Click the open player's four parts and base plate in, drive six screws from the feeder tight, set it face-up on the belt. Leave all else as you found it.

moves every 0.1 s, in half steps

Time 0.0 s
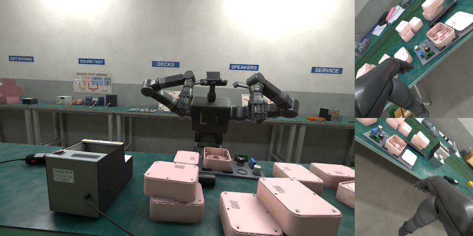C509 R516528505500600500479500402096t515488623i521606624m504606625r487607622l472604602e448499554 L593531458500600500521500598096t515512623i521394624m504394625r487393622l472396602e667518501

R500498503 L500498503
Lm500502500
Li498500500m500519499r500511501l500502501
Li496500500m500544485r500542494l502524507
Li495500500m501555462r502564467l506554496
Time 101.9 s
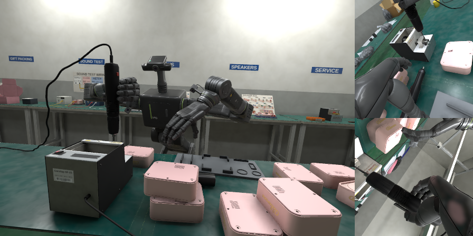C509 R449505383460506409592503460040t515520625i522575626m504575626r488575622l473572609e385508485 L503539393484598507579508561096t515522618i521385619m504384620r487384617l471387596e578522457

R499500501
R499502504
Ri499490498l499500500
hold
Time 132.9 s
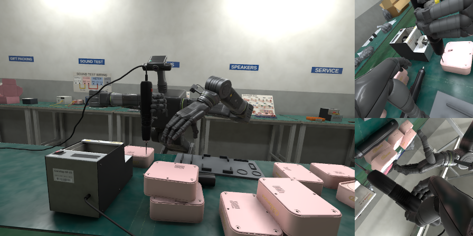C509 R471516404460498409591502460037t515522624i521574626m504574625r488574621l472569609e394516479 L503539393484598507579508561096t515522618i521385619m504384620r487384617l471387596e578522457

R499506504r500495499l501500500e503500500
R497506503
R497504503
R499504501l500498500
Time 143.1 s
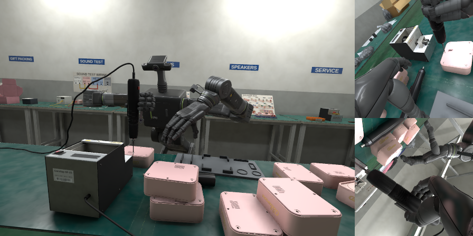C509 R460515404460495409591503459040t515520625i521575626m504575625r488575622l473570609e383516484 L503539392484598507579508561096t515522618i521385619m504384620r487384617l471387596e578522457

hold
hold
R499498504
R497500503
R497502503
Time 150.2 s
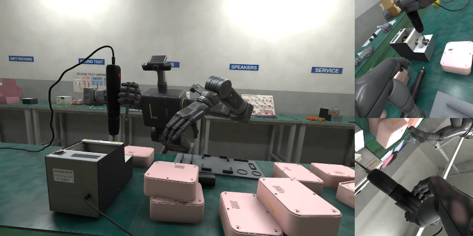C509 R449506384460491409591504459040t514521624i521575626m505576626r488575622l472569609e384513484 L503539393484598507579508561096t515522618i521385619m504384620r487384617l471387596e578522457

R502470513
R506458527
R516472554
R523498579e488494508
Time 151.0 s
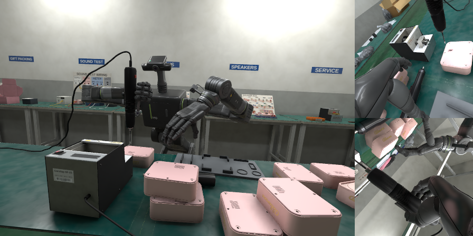C509 R457506407460491409591504460040t515521624i521575626m505575625r488575622l472569609e381510486 L503540392484598508579508561096t515522618i521385619m504384620r487384617l471387596e578522457

R528516595e510504495
R528518586e512502492
R517528556
R507532528
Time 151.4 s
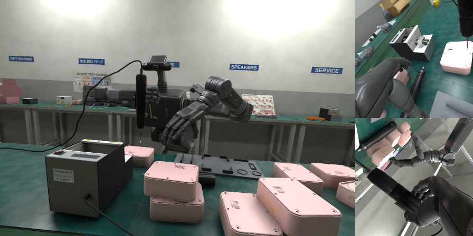C509 R463510423460491409591504460040t516521625i521575626m505575625r488575622l472569609e383511485 L503540393484598507579508561096t515522618i521385619m504384620r487384617l471387596e578522457

R501522508
hold
hold
hold
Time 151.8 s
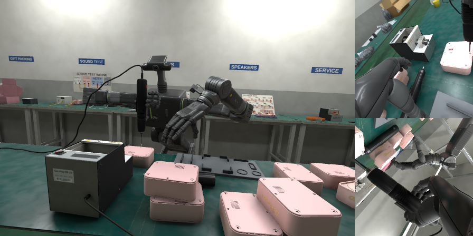C509 R463513424460491409591504459040t516521625i521575626m505575625r488575622l472569609e383513485 L503539393484598507579508561096t515522618i521385619m504384620r487384617l471387596e578522457

hold
hold
hold
hold
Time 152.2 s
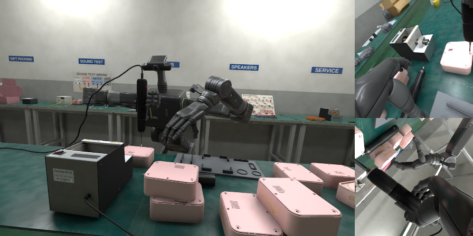C509 R463513424460491409591504459040t516521625i521575626m505575625r488575622l472569609e383513485 L503539392484598507579508561096t515522618i521385619m504384620r487384617l471387596e578522457

R496498504
R493500507
hold
hold
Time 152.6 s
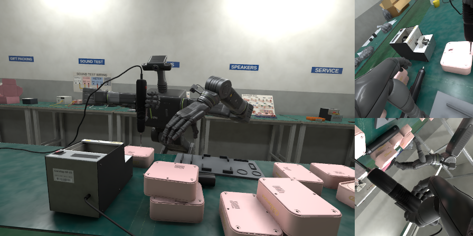C509 R462514425460491409591504459040t516521625i521575626m505575625r488575622l472569609e382513485 L503539393484598507579508561096t515522618i521385619m504384620r487384617l471387596e578522457

R499498501
R499500501
R500502503
R499500504
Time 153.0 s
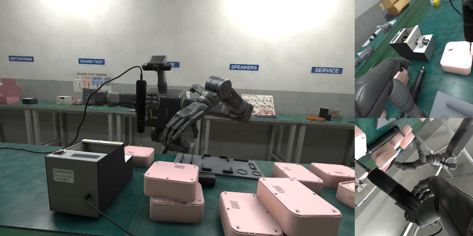C509 R462515425460491409591504459040t516521625i521575626m505575625r488575622l472569609e382514485 L503539393484598507579508561096t515522618i521385619m504384620r487384617l471387596e578522457

hold
hold
hold
R499498501
R499500501
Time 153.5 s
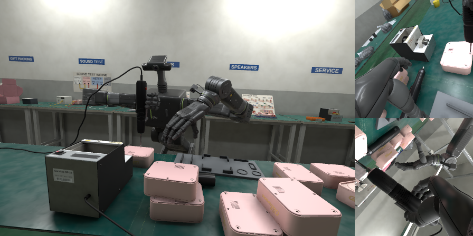C509 R462515425460491409591504459040t516521625i521575626m505575625r488575622l472569609e382514485 L503539393484598507579508561096t515522618i521385619m504384620r487384617l471387596e578522457

R499502501
R499502504t498520496m499494499r500497499
hold
hold
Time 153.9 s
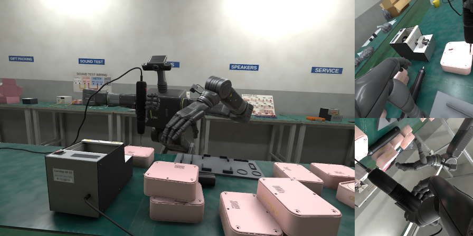C509 R462516425460491409591504459040t515520625i521575626m504575626r488575622l472569609e382515485 L503539393484598507579508561096t515522618i521385619m504384620r487384617l471387596e578522457

R499498501
hold
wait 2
Rt499524493i500486497m501493498
R499500504t501536487i500479495m501490497r501496499
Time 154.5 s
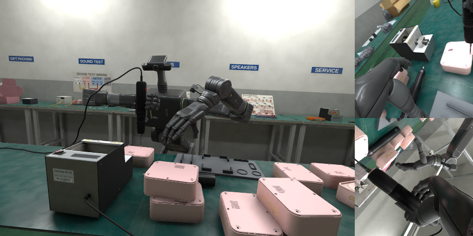C509 R462516425460491409591504459040t515521625i521575626m504575626r488575621l472569609e382515485 L503539393484598507579508561096t515522618i521385619m504384620r487384617l471387596e578522457

R499504501t502541484i499476493m501488496r501495499
R499506501
R499506501
R499506504
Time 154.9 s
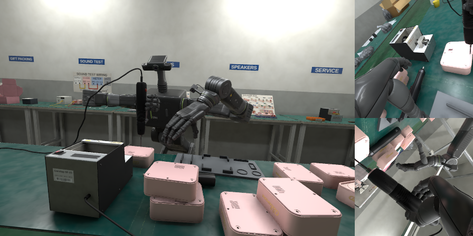C509 R462517425460491409591504459037t515523624i520575625m504575625r488575621l472569609e382516485 L503539393484598507579508561096t515522618i521385619m504384620r487384617l471387596e578522457

R499506504
R497506503
R499504501
R499506501
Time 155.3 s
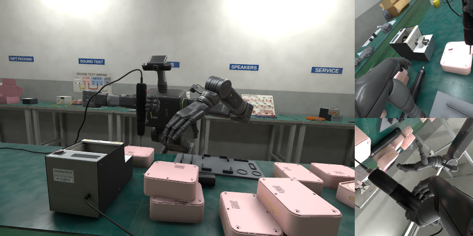C509 R462518425460490409591504459037t514523624i520575625m504575625r488575621l472569609e382517485 L503539393484598507579508561096t515522618i521385619m504384620r487384617l471387596e578522457

hold
hold
hold
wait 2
R497492503t504533488i501480495m500489497r500496499
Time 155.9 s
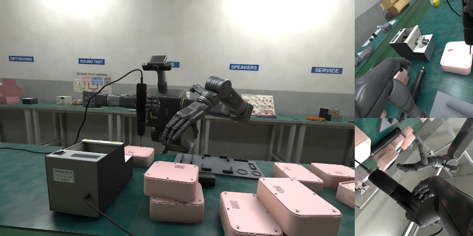C509 R462518425460490409591504459037t513523624i519575625m504575625r488575621l472569609e382517485 L503540393484598507579508561096t515522618i521385619m504384620r487384617l471387596e578522457

R497478503t503529491i501482496m500491497
R497452503t502526493i501484497m500492498r500497500e499466504
R492428501500502497500t500524493i500485497e495454509
R458432490505506491500t499523494i500485497m500493498e472462523
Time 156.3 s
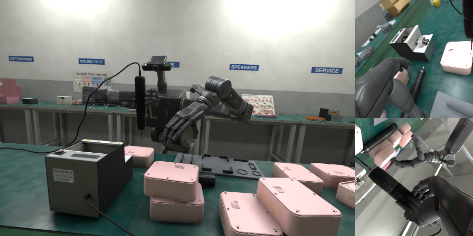C509 R461509424459492409591503459039t516522625i521575625m504575625r488574621l472569609e382511485 L503539392484598507579508561096t515522618i521385619m504384620r487384617l471387596e578522457

R422454476512510484500t499522494i500486497 L498496506
R396476466516514479500t498521494m500494498 L488502508499494499500
R390486464517514478500t498521495 L477506511500488497500
R390488464516514476500t498520495i500487498 L470508519500484497500
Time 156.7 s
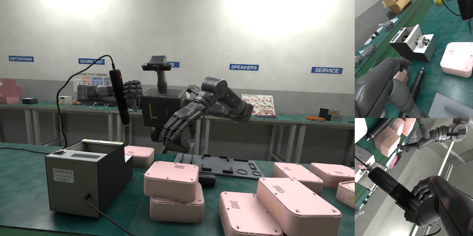C509 R440506417451509413587496451039t516521625i521575625m504575625r488574622l472570609e371510493 L500540394484599506576508565096t515522618i521385619m504384620r487384617l471387596e578522457

R393488464516514476500r499498500e453506541 L463508523500480494500
R392490465516514476500m500495499e458502541 L458510527500476494500
R393490467517514478500e464500538 L456510525500474494500
R390494464517516478500t498520495i499488498e468506533 L455512524500474494500
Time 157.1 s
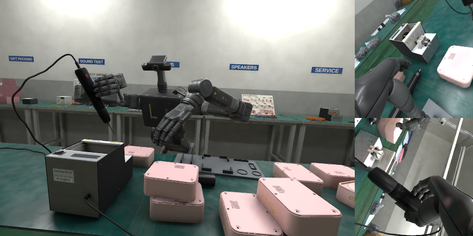C509 R418505410446528421580489441040t516521625i522575626m504575625r487574622l472570609e362511502 L492543398487599504564505577096t515522618i521385619m504384620r487384617l471387596e577521456

R396496464517516475500e477502525 L455510524498476493500
R406506470518516473500 L456510525500476494500
R421516478520518472500 L455510527500474494500
R438530485521518473500 L456512525500474494500
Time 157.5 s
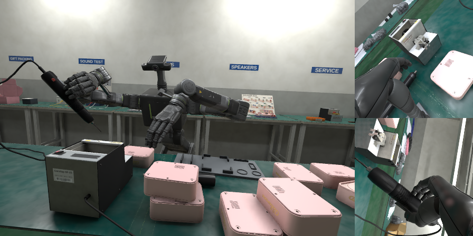C509 R400509404444548433570483430040t515521625i521575626m504575626r487574622l472570609e358512506 L483546403491600502549503587096t515522618i521385619m504384620r487384617l471387596e572520453

R451540489522518472500 L455512524500474494500
R463546494521518470500 L456512525500474494500e450486475
R471550496520518472500 L456512525500474494500e448484475
R479554500521518473500 L456510525500476494500
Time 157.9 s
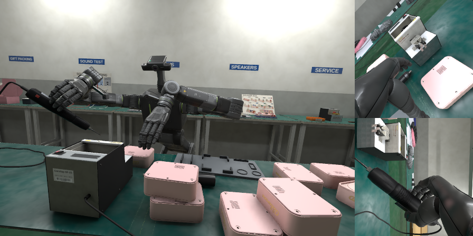C509 R392520403448568448557482420040t515521625i521575626m504575626r487574622l472570609e358515505 L474549407495600500533502594096t515522618i521385619m504384620r487384617l471387596e563517448

R483554501521518473500 L457510524501476493500
R486556501520518472500e506514490 L462510522500478494500
R483558501521518470500 L466510520500480494500
R483558501522518472500 L474506517498484496500
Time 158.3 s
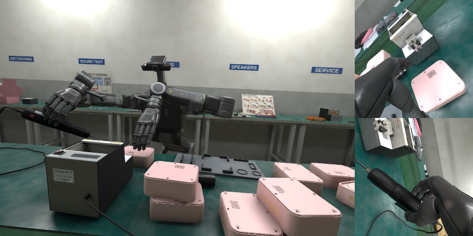C509 R389533403459585466542485411040t515521625i521575626m504575626r487574622l472570609e358518504 L467551411499600500518500598096t515522618i521385619m504384620r487384617l471387596e552516444

R483558501522518472500 L481502512500488497500
R486560501520518472500 L491500508
R486566501521518470500
R490572499521518470500 L501498501500500500500
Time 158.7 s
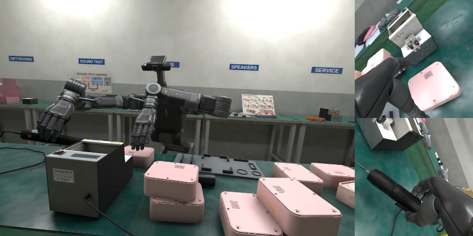C509 R386548403474595484528492404040t514521625i521575626m504575626r487574622l472570609e359524503 L465551412500600500515500599096t515522618i521385619m504384620r487384617l471387596e547515443

R493574499521516473500e512528489 L501498501
R494572500518514476500e512526489
R497560500514512481500e511524491
R500542500508508488500e507520493
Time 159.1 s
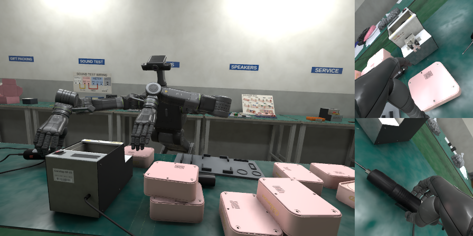C509 R386563404489599498518500402040t514521625i521575626m504575626r487575622l472570609e361529501 L465552412500600500514500599096t515522618i521385619m504384620r487384617l471387596e547515443

R501522501
R500508503
R500504503500500500500t500515497i500491498m500496499r501498500
R500504503t500505500i500497500m500498500r500499500
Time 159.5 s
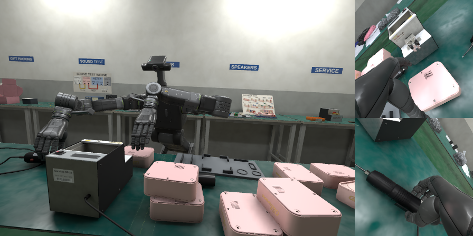C509 R386565403489599498518500402040t514520625i521575626m504575626r487575622l472570609e361531501 L465551412500600500515500599096t515522618i521385619m504384620r487384617l471387596e547515443

R500504503t500499500i500501500m500501500r499500500
R500504503i500502500m500502500r500501500l500502500
Rt500499500i500502500m500503500r500502500l500503500
Rt500499500i500503500m500503500r500503500l500503500
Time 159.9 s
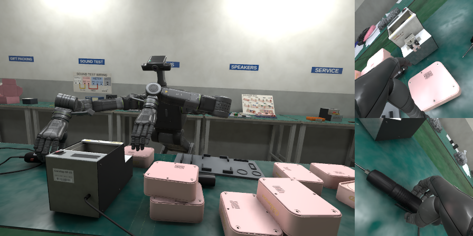C509 R386566404490599499518500402044t514518625i521577626m504577626r487576622l472571609e361531501 L465552412500600500515500599096t515522618i521385619m504384620r487384617l471387596e547515443

Rt500494500i500505500m500505500r500506500l500507500
R501494501t500493500i500506500m500506500r500506500l501510500
R501486501i500504500m500503500r501504500l501509500
R501470501t501498500i500501500l500507500
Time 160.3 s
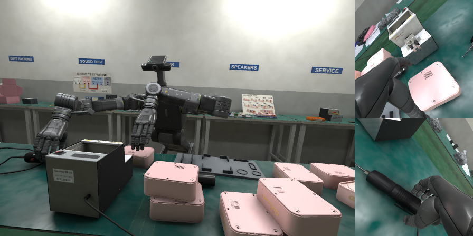C509 R386566404490599499517501402056t514511625i521583626m504583626r487582622l473581610e361531501 L465552412500600500515500599096t515522618i521385619m504384620r487384617l471387596e547515443

R501454501
R501444501
R501440501
R500432503
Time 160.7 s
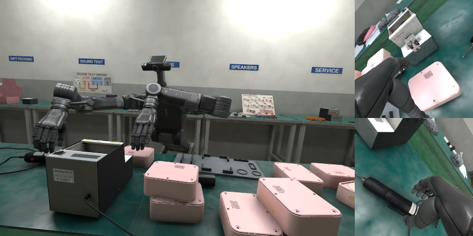C509 R386555403490599499517500402056t515511625i521582626m504583626r488583622l472585610e362527500 L465552412500600500515500599096t515522618i521385619m504384620r487384617l471387596e547515443

R501420501
R501418501
R500428503e515458486
R500454503
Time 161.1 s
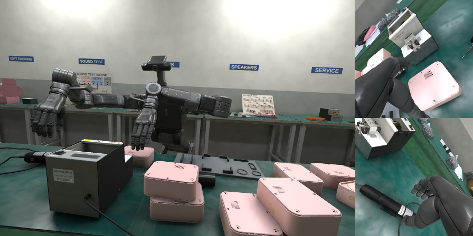C509 R386540403490599499518500402056t515511625i521582626m504583626r488583622l472585610e364519498 L465552412500600500515500599096t515522618i521385619m504384620r487384617l471387596e547515443

hold
hold
hold
hold
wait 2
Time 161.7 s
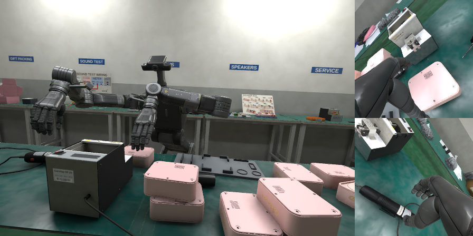C509 R386539403490599499518501402056t515511625i521582626m504583626r488583622l472585610e364518498 L465552412500600500515500599096t515522618i521385619m504384620r487384617l471387596e547515443

R503496503
hold
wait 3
Rt500494500i500508499m500503500r500501500
Rt500479498i500524494m500516497r500509499l500503499
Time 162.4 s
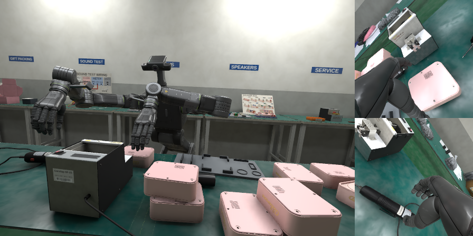C509 R386539404490599499517500402057t515511625i521583626m504583626r488583622l472585610e364518498 L465552412500600500515500599096t515522618i521385619m504384620r487384617l471387596e547515443

Rt500464491i500538487m500532492r500524495l499513495
Rt498462485i500537484m500540485r500536489l498526488
Rt500472483i500525486r500535486l498532479
Rm501518489l498526479
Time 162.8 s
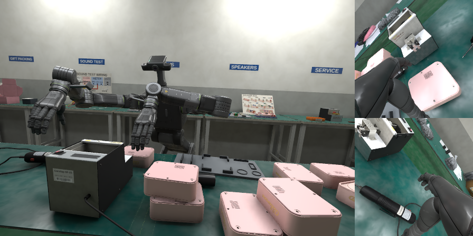C509 R386539403490599499518500402096t514473615i521623612m503619615r487612615l471605602e364518498 L465552412500600500515500599096t515522618i521385619m504384620r487384617l471387596e547515443

Rr500513492
hold
Rt500502502i500497503m500497503r500498502l501495505 L502502504t500498500i500501500m500501500r500501500l500501501
R503490508500500494500t500508507i500491507m500491508r500490508 L502520504
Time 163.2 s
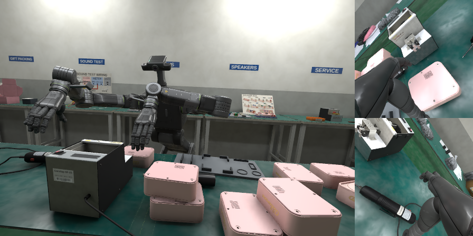C509 R386539403490599499518500402096t515464607i521629607m504630608r487629606l470621588e364518498 L465552412500600500515500599096t515521618i521386619m504384620r487385617l471387596e547515443

R507482517499500489500t500512510i500488510m500489510r500488510 L500540503t500497502i500502502m500503502r500502502l500503502
R509474526496500483500t500511509i500488509m500489509r500490508l500496503 L500550503t500497501i500501500m500502500
R512470532496500480500t500508505i500495504m500495504r500495504l500498502 L499546501t500489504i500505502m500504501r500503502l500503502
R512466535496500478500t500503502m500498500 L501536501t500498501i500503501m500503501
